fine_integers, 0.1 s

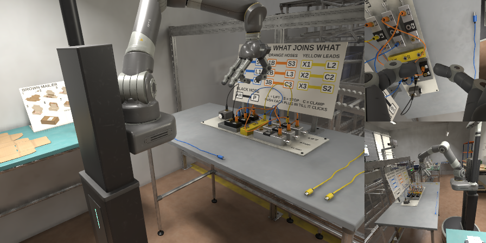R 569 -111 288, 1 0 -100, -94 35 -1, 26, tips 0 -26 157, 30 125 157, 0 24 160, -30 125 157. Base. Camera -375 -801 521, 58 75 -32, 77 -63 -8
56917,-11139,28779,-17801,25756,-81,2647,0,-2583,15746,3034,12511,15664,0,2394,16015,-3034,12467,15697,0,0,0

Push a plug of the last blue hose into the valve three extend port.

54854,-6303,27977,-18284,25564,-26,2640,0,-2574,15752,3034,12406,15766,0,2400,16008,-3034,12453,15709,-4,3,0
